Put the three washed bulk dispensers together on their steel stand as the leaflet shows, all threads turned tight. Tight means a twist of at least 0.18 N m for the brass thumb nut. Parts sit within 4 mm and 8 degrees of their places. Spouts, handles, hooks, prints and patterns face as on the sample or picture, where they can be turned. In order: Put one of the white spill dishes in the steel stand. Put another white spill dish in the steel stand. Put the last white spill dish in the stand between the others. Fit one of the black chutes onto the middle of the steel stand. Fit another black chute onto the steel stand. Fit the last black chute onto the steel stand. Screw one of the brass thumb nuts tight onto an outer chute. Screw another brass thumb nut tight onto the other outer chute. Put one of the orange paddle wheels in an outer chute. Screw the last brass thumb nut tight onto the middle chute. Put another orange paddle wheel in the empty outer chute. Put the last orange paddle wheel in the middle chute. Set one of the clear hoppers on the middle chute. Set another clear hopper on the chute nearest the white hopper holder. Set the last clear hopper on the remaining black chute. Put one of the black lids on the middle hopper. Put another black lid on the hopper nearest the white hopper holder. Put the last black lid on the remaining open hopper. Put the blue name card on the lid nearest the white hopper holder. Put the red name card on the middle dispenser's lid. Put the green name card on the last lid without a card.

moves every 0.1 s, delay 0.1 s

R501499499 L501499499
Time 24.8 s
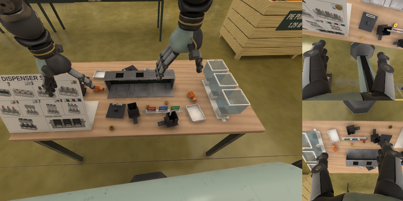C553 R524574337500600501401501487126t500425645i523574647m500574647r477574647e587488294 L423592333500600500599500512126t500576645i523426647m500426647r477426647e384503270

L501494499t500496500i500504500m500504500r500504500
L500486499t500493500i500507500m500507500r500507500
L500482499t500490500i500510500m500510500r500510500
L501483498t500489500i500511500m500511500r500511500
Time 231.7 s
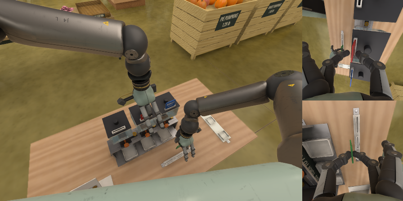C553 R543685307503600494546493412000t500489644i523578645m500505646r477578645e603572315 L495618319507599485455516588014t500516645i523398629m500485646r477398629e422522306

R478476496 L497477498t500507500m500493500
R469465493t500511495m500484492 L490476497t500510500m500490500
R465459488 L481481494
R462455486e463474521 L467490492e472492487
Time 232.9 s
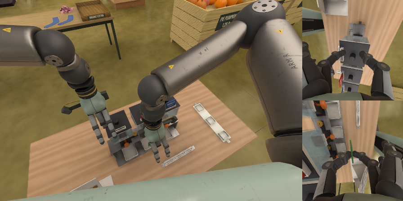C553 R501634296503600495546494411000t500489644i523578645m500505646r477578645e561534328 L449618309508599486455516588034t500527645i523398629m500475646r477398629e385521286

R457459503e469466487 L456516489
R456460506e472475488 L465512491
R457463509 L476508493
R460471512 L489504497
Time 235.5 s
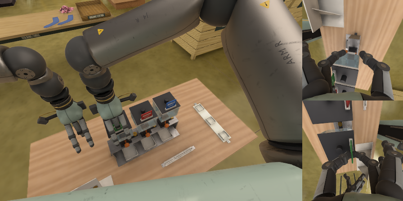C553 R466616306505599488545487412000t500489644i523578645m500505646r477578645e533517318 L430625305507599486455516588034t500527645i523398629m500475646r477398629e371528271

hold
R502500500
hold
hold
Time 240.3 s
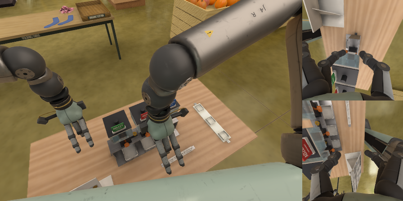C553 R507612288504599488545487412061t500460645i523602629m500539647r477602629e569513320 L429625305507599486455516588034t500527645i523398629m500475646r477398629e370529271

hold
hold
R501499499
hold
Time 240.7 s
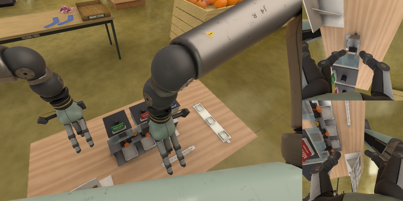C553 R508612288505599488545487412061t500460645i523602629m500539647r477602629e570514320 L430625305507599486455516588034t500527645i523398629m500475646r477398629e371529271

hold
hold
hold
hold
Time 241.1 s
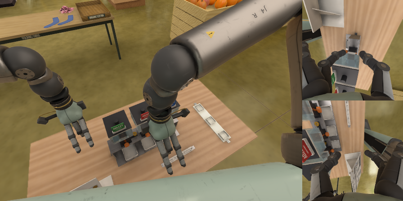C553 R508612288505599488545487412061t500460645i523602629m500539647r477602629e570514320 L430625305507599486455516588034t500527645i523398629m500475646r477398629e370529271

hold
hold
hold
hold
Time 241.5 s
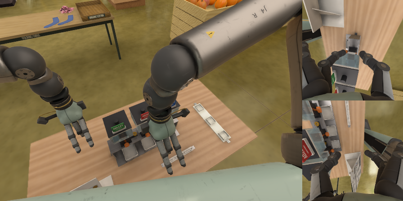C553 R508612288505599488545487412061t500460645i523602629m500539647r477602629e570514320 L430625305507599486455516588034t500527645i523398629m500475646r477398629e371529271

done
